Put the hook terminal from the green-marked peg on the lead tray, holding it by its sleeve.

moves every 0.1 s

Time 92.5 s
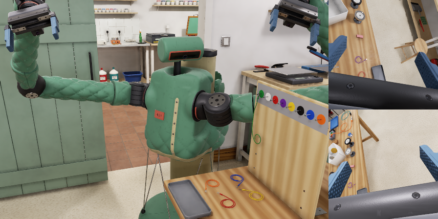C520 R414518435531554422405525480110e349576554 L591515450469561427406467513110e689575514

R500499502500500500493 L500498502
R503500503500499500500
R509501505500497500493
R520504508499494500500 L499499502
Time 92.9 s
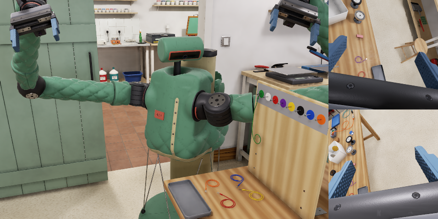C520 R417519436533555423406525477096e349576554 L591515450469561427406467513110e689575514

R532508512499490500493
R543511515499487500500
R549513518499485499492
R553514519499483499500
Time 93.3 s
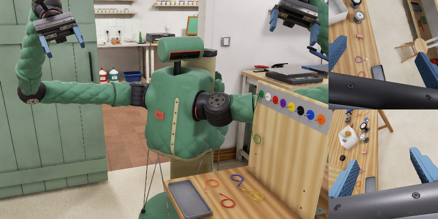C520 R436525442548553430413524458081e350581550 L591515450469561427406467513110e689575514

R553514519499483499493
R552514519499484500500
R553515520499484500493 L500498502
R552514520499484499500
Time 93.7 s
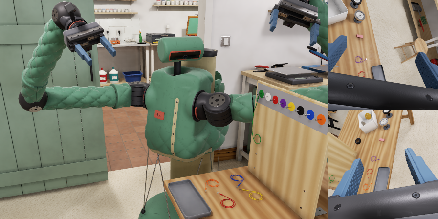C520 R459531450564552443425524438067e354588542 L591515450469561427406467513110e689575514

R553514520499483499493
R550513520499484500500
R552515520499484500493
R552514521499484499500
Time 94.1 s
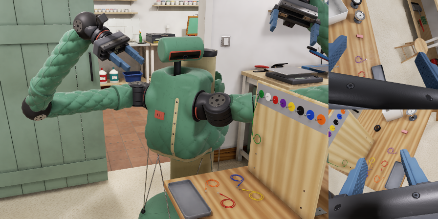C520 R482538458576551459442523422053e362594532 L591515450469561427406467513110e689575514

R551514520499484499493
R550514520499485499500
R551514520499485500493
R549514520499485500500
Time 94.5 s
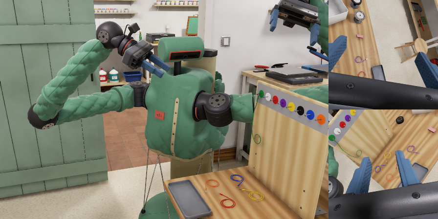C520 R504545466583550477462522410039e372600521 L591515450469561427406467513110e689574514

R551514521499485499493
R551514521499485499500e536518471
R550514520499486500493e538516472
R550515520499486500500
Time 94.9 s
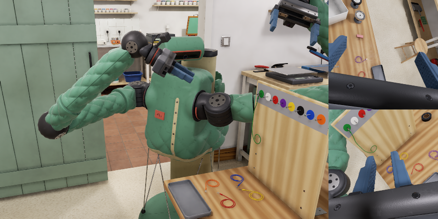C520 R527552475587550495482521404025e387605510 L591515450469561427406467513110e689574514

R549514521499486499495
R548515521499486499500
R548516521499487500500
R548517520499487500500
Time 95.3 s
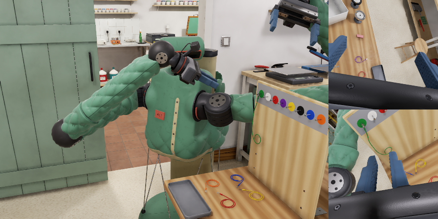C520 R548559483586549512502519402020e404610500 L591515450469561427406467513110e689574514

R547517520499487499500
R548518521499488499500
R547519521499488500500
R542519520499489500500e529496490
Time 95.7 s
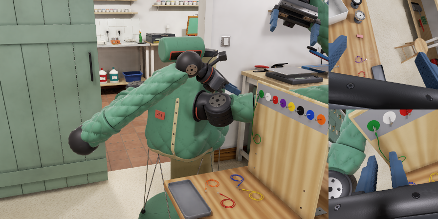C520 R569568492583549528521518404020e422615493 L592515450469561427406467513110e689574514

R538518519499491500500e520490493
R528514515499494500500e511484496
R519510510500496499500e506487498 L499498502
R509504505e505495498
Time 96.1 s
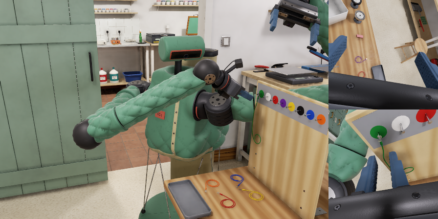C520 R580574497580549534529518406020e427608491 L591515450469561427406467513110e689573514

Re504504499
R500499502
R500497502499500500500
hold
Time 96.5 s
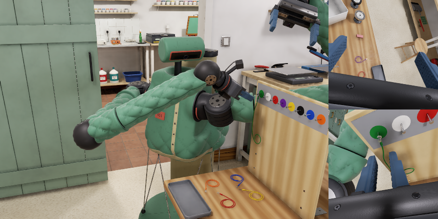C520 R581574497580549534529517406020e427608491 L591516450469561427406467513110e689573515

R501499502
R503499503
R506501505
R510503506500500501500
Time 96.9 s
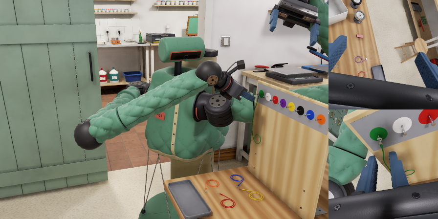C520 R583575498580549534529517406020e428608491 L591515450469561427406467513110e689573515

R512504507
R511504506e506492499
R510503506e501486500
R508502505e501486500
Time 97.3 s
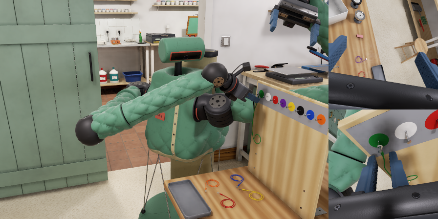C520 R588578500580550534529518406020e430603490 L591516450469561427406467513110e689573515

R506502504
R505501504
R504502503
hold
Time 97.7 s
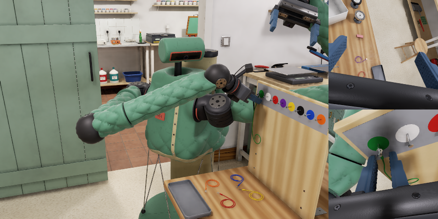C520 R590578501580550534529518406020e431601490 L591516450469561427406467513110e689573515

hold
R499499502500500500480
hold
hold
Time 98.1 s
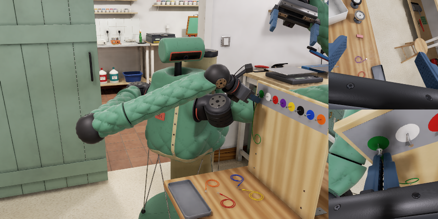C520 R590578501580550534529518406004e431601490 L591515450469561427406467513110e689573515

hold
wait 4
R500498503
R500497503
hold
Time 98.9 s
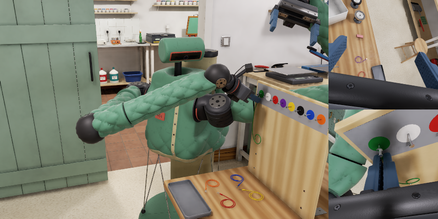C520 R590578501580550534529518406003e431601490 L591515450469561427406467513110e689573515

R499498502
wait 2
R500498501
R500497500
R500497498
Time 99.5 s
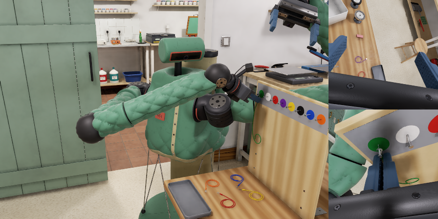C520 R590578501580550534529518406003e431601490 L591515450469561427406467513110e689573515

R501497497
R501497497
R501499496
R497500497
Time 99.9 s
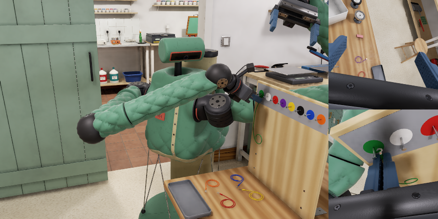C520 R590578499580550534529518406003e432601490 L591515450469561427406467513110e689573515

R490499497499501500500
R481499493499504500500
R473501490499508501500
R467505488498512502500
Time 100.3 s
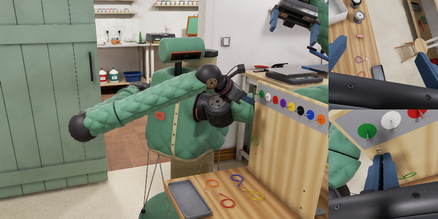C520 R581579495582551526521517404003e423601492 L591515450469561427406467513110e689573515

R466509487498516502500
R465512487498518503500
R465514487497519503500
R466514488497519503500
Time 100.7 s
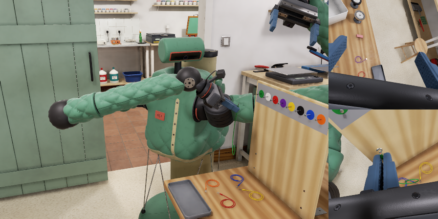C520 R566585488584554502494513401003e402591501 L591515450469561427406467513110e689574515

R466514488498518503500
R465514488498519503500
R465514488497519503500
R465514488497518503500
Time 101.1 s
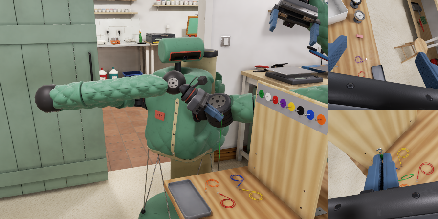C520 R551591482579557477466509407003e386579513 L591515450469561427406467513110e689574515

R465514488498518503500
R464514489498519503500
R464514489497519503500
R463514489497519503500
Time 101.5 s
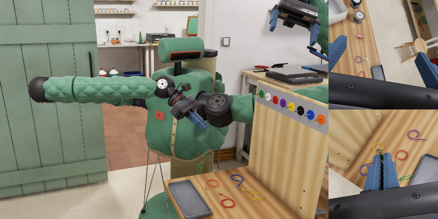C520 R535598477567558454441504419003e376572524 L591515450469561427406467513110e689574514

R464513489498519503500
R467512490498517502500
R471510492498514502500
R479507495498511502500
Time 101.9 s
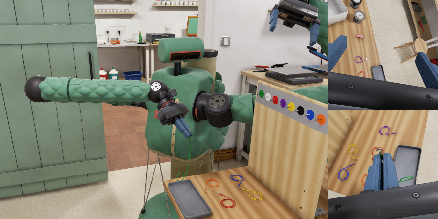C520 R522603472553559438424500435003e370573529 L591515450469561427406467513110e689574514

R488504498499507502500
R495501500
hold
hold
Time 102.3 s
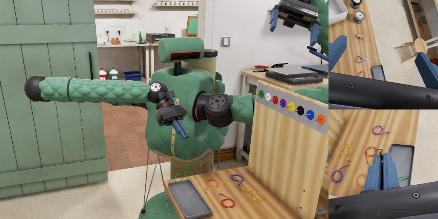C520 R520604471549559436421499439003e369573530 L591515450469561427406467513110e689574514

hold
hold
R500499501
hold
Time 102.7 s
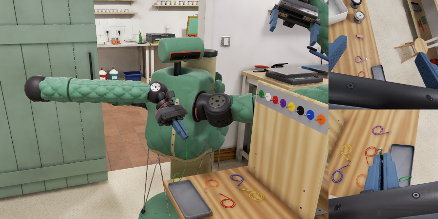C520 R519605471549559436421499439003e369573530 L591515450469561427406467513110e689574514

hold
hold
hold
hold
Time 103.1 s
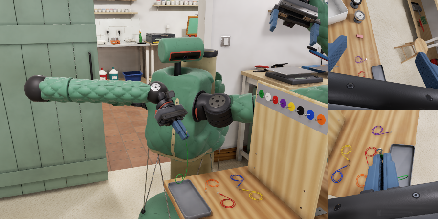C520 R520605471549559436421499439003e369573530 L591515450469561427406467513110e689574514

hold
hold
hold
hold
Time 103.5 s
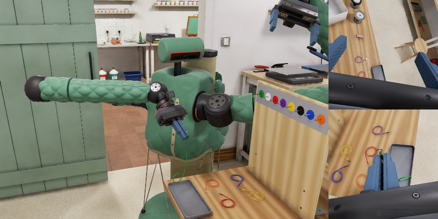C520 R520605471549559436421499439003e369573530 L591515450469561427406467513110e689574514

hold
hold
hold
hold
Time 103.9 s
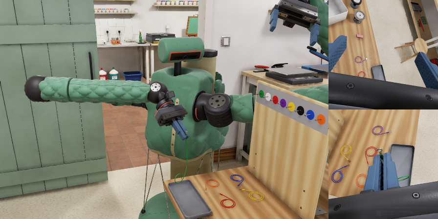C520 R520605471549559436421499439003e369573530 L591515450469561427406467513110e689574514

hold
hold
R499502500500501500500
R499508499501502500500
R500516497503504501500e507506490
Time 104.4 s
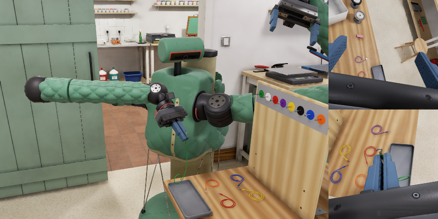C520 R519606471548560436420500440003e369574529 L591515450469561427406467513110e689574514

R499524494504506502500e509505488
R499532491505508503500e513509484
R501537488506509503500e518513480
R501536483508509504500e519509480
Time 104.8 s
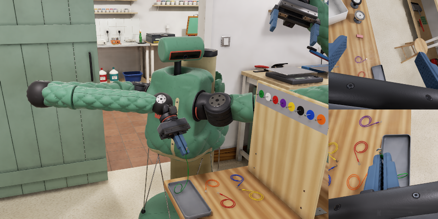C520 R520620466539566436414501449003e374578523 L591515450469561427406467513110e689574514

R502534480510508505500e523506479
R503533478510508506500e525505478
R503532478510507506500e525505479
R503528481509506505500
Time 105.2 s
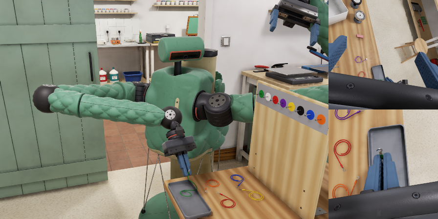C520 R521636456526578443409500460003e384580514 L591516450469561427406467513110e689574514

R503524484508505503500
R502522487507505503500
R503522488506504502500
R504522489506503502500
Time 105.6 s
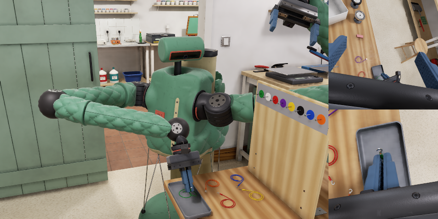C520 R522647449518585451406501466003e391584509 L591515450469561427406467513110e689574514

R503521491506503502500
R502515493504503502500e513506491
R502508497502502501500e509503494
R501503500
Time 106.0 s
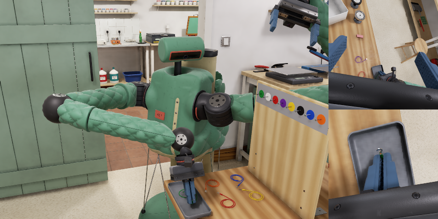C520 R524654446514589456405500470003e396586505 L591515450469561427406467513110e689574514

hold
hold
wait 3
R499498500
hold
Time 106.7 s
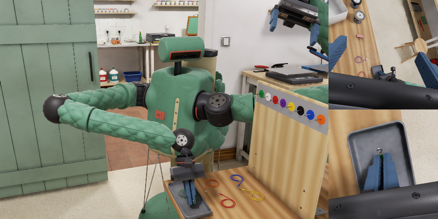C520 R524654446514589456405500470003e396587505 L591515450469561427406467513110e689574514

hold
hold
R500498501500500500523
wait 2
R500499501
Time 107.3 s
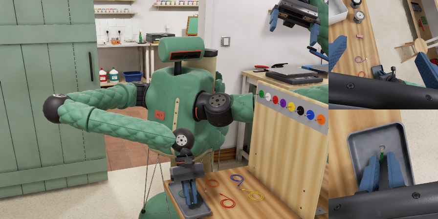C520 R523654446514589456405500470025e396587505 L591515450469561427406467513110e689574514

hold
hold
R500495503499499500500
R499490506497498499500
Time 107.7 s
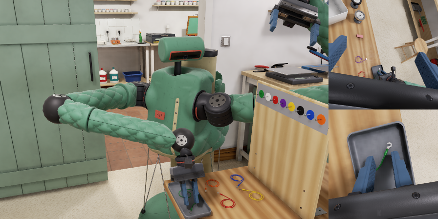C520 R524654446514589456405500469026e396587505 L591515450469561427406467513110e689574514

R497482510494496497500
R496472515491493496500
R496462520488491495500e476492517
R496459522487490494500e473492520
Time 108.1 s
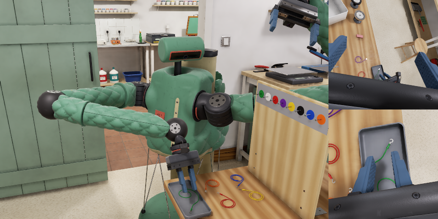C520 R522643452524581447408501461026e388583511 L591515450469561427406467513110e689574514

R495459523486490493500e472495522
R495460522487490494500
R496467518489492495500
R498478512493495496500
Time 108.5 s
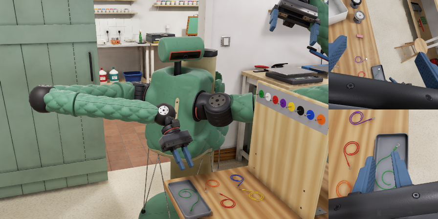C520 R520627460539567437415500448026e376581521 L591515450469561427406467513110e689574514

R500488507496497498500
hold
hold
R499499501
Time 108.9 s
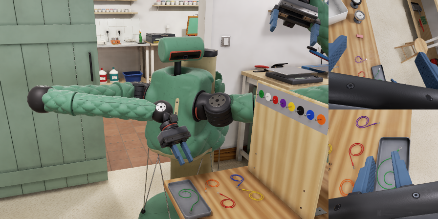C520 R520624462541564436416500446026e374582522 L591515450469561427406467513110e689574514

hold
hold
hold
hold
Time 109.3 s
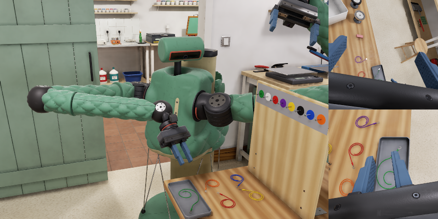C520 R520624462541564436416500446026e374582522 L591515450469561427406467513110e689574514

hold
hold
hold
hold
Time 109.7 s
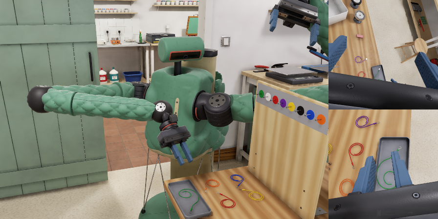C520 R520624462541564436416500446026e374582522 L591515450469561427406467513110e689574514

done
